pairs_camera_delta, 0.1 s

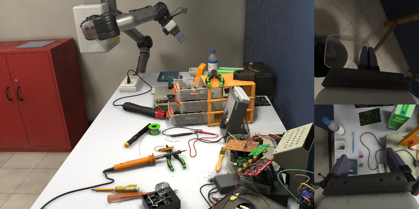R 123 -349 1537, 67 67 32, 5 39 -92, 94. L -13 -73 2247, 68 70 21, 38 -10 -92, 3. Base. Camera 1322, -7 -92 -39

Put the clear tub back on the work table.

R: position x=+0 y=+0 z=+0 grip=+1 | L: position x=+24 y=-16 z=-20 rotation rx=+8.9 ry=+3.5 rz=+1.9 grip=-3
